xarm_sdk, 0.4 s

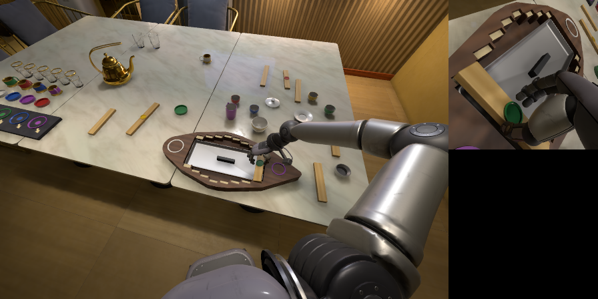R 437 -254 61, -10 -14 -99, 46 87 -17, 34, tips 13 18 104, 17 64 106, 3 65 105, -8 34 55. Base. Head -15 55. Camera 120 -21 674, 55 -15 -82, -26 -97 0
arm.set_servo_cartesian([437.4, -254.0, 60.7, -170.5, -1.3, 151.9])
arm.set_gripper_position(358)
arm.move_thumb(12.8, 17.9, 104.3)
arm.move_index(17.3, 64.3, 105.7)
arm.move_middle(2.8, 64.6, 105.2)
arm.move_ring(-8.1, 33.9, 55.2)
base.move(0.0, 0.0, 0.0)
head.move(-15.0, 54.9)

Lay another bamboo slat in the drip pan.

arm.set_servo_cartesian([477.6, -263.7, 107.3, -173.3, -0.4, 140.0])
arm.set_gripper_position(341)
arm.move_thumb(12.4, 19.0, 104.3)
arm.move_index(17.4, 64.3, 105.7)
arm.move_middle(2.9, 65.1, 105.8)
arm.move_ring(-7.9, 34.1, 55.2)
base.move(0.2, 0.0, 0.0)
